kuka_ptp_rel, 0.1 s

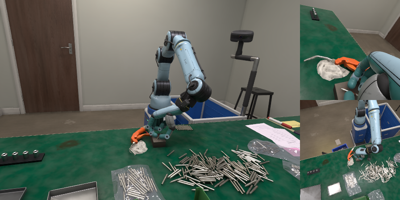R joints -82 4 53 63 -39 76 145, 478 608 778, 18 19 -97, 74 -68 0, 0, tips 21 42 128, 23 67 130, 8 52 82, -12 49 73, -26 47 66. Camera 704 1195 1156, -28 -91 -32, -96 27 6

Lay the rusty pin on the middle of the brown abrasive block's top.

GRIP(10.0)
SET_thumb({thumb_x 0.0, thumb_y 1.0, thumb_z 0.0})
SET_ring({ring_x 0.0, ring_y -0.3, ring_z 1.0})
SET_little({little_x -0.2, little_y 0.7, little_z 1.0})
